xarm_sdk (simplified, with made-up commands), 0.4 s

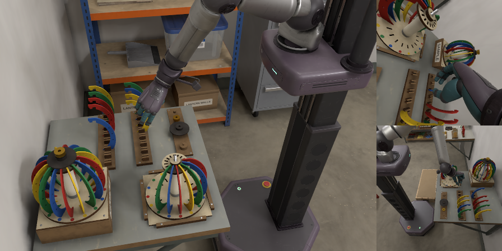R 545 -10 182, 34 -29 -89, 49 87 -10, 18, tips 15 31 124, 24 63 125, 7 63 125, -10 40 66, -22 39 60. Base. Camera 594 923 991, -15 -72 -67, -98 19 1
arm.set_servo_cartesian([545.0, -10.5, 182.5, -173.9, 25.9, 153.1])
arm.set_gripper_position(155)
arm.move_thumb(15.3, 30.6, 123.8)
arm.move_index(24.3, 63.2, 125.1)
arm.move_middle(6.7, 63.2, 125.1)
arm.move_ring(-9.6, 40.4, 65.8)
arm.move_little(-21.5, 38.8, 59.8)
base.move(0.0, 0.0, 0.0)

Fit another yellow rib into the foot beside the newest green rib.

arm.set_servo_cartesian([539.7, -115.0, 176.1, -183.7, 29.9, 177.7])
arm.move_thumb(15.4, 30.7, 123.8)
arm.move_middle(6.7, 63.1, 125.1)
arm.move_ring(-9.6, 40.5, 65.9)
arm.move_little(-21.4, 38.8, 59.8)
